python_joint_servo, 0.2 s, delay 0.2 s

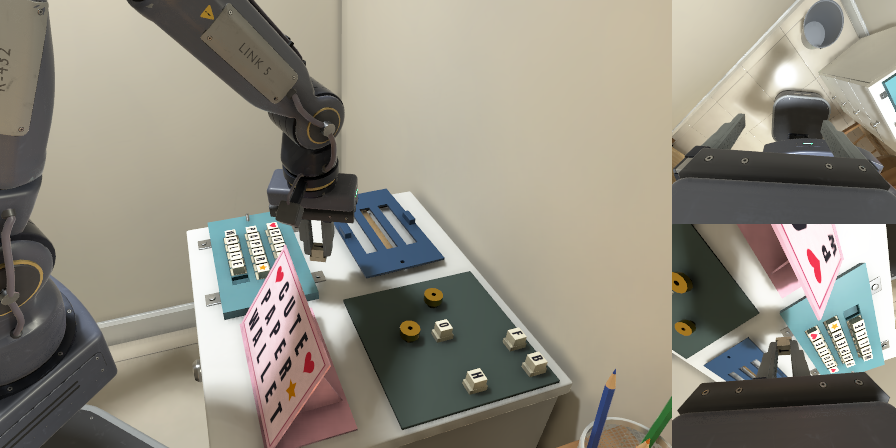R joints 10 15 -23 114 -6 35 -47, 382 -392 799, 16 5 -99, -31 95 -1, 17. L joints -28 7 -9 107 -19 73 26, 368 168 958, 0 0 -100, 0 -100 0, 110. Torso joints 399. Base. Camera -94 -667 1226, 72 37 -58, 46 -89 -1
right.servo_j([0.179, 0.268, -0.401, 1.990, -0.108, 0.605, -0.816])
right.gripper.move(0.017)
left.servo_j([-0.497, 0.128, -0.164, 1.870, -0.324, 1.281, 0.448])
left.gripper.move(0.110)
torso.move(0.399)
base.move(0.000, 0.000, 0.000)

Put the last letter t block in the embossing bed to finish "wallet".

right.servo_j([0.075, 0.168, -0.311, 2.259, -0.236, 0.532, -0.934])
right.gripper.move(0.013)
left.servo_j([-0.496, 0.129, -0.164, 1.869, -0.324, 1.280, 0.447])
